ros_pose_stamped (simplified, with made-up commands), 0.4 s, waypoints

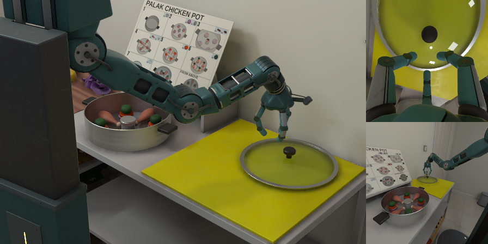R 581 -329 115, 0 -2 -100, -98 21 0, 49, tips 0 -33 152, 28 16 152, -28 16 152. Base. Camera -947 -932 978, 76 47 -46, 53 -85 1
pose: {position: {x: 0.5814, y: -0.3287, z: 0.1151}, orientation: {x: 0.628, y: -0.778, z: 0.006, w: 0.007}}
gripper: {position: 0.0494}
thumb: {thumb_x: 0.0000, thumb_y: -0.0333, thumb_z: 0.1522}
index: {index_x: 0.0284, index_y: 0.0164, index_z: 0.1525}
middle: {middle_x: -0.0285, middle_y: 0.0164, middle_z: 0.1524}
base: {forward: 0.0000, left: 0.0000, turn_left: 0.000}

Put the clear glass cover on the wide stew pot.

pose: {position: {x: 0.5904, y: -0.3769, z: 0.1025}, orientation: {x: 0.546, y: -0.838, z: 0.002, w: -0.002}}
gripper: {position: 0.0499}
thumb: {thumb_x: 0.0000, thumb_y: -0.0328, thumb_z: 0.1523}
index: {index_x: 0.0289, index_y: 0.0162, index_z: 0.1525}
middle: {middle_x: -0.0285, middle_y: 0.0170, middle_z: 0.1525}
